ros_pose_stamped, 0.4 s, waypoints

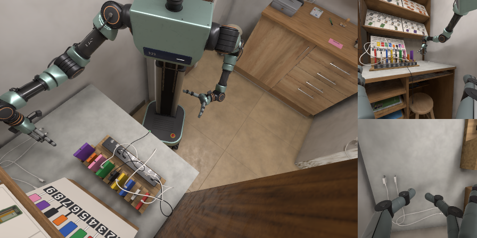R 544 -535 994, 4 7 -100, 47 88 8, 58, tips 0 -12 146, 12 104 128, -12 23 146. L 165 169 947, 56 -80 20, -81 -58 -5, 126, tips 0 96 132, 12 -103 128, -12 -103 128. Base. Camera 733 78 1848, -44 4 -90, -16 98 12
right_pose: {position: {x: 0.5436, y: -0.5346, z: 0.9937}, orientation: {x: 0.245, y: 0.969, z: 0.040, w: 0.012}}
right_gripper: {position: 0.0584}
right_thumb: {thumb_x: 0.0000, thumb_y: -0.0123, thumb_z: 0.1457}
right_index: {index_x: 0.0115, index_y: 0.1036, index_z: 0.1282}
right_middle: {middle_x: -0.0115, middle_y: 0.0228, middle_z: 0.1464}
left_pose: {position: {x: 0.1654, y: 0.1694, z: 0.9471}, orientation: {x: 0.554, y: -0.306, z: 0.695, w: 0.342}}
left_gripper: {position: 0.1261}
left_thumb: {thumb_x: 0.0000, thumb_y: 0.0961, thumb_z: 0.1324}
left_index: {index_x: 0.0115, index_y: -0.1033, index_z: 0.1280}
left_middle: {middle_x: -0.0115, middle_y: -0.1033, middle_z: 0.1280}
base: {forward: 0.0000, left: 0.0000, turn_left: 0.000}

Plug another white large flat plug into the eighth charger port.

right_pose: {position: {x: 0.5081, y: -0.6103, z: 0.9477}, orientation: {x: -0.007, y: 0.998, z: -0.054, w: -0.039}}
right_middle: {middle_x: -0.0115, middle_y: 0.0226, middle_z: 0.1463}
left_pose: {position: {x: 0.1655, y: 0.1695, z: 0.9470}, orientation: {x: 0.553, y: -0.306, z: 0.695, w: 0.342}}
left_thumb: {thumb_x: 0.0000, thumb_y: 0.0960, thumb_z: 0.1325}
left_index: {index_x: 0.0115, index_y: -0.1034, index_z: 0.1279}
left_middle: {middle_x: -0.0115, middle_y: -0.1034, middle_z: 0.1279}
base: {forward: 0.0001, left: 0.0001, turn_left: 0.000}
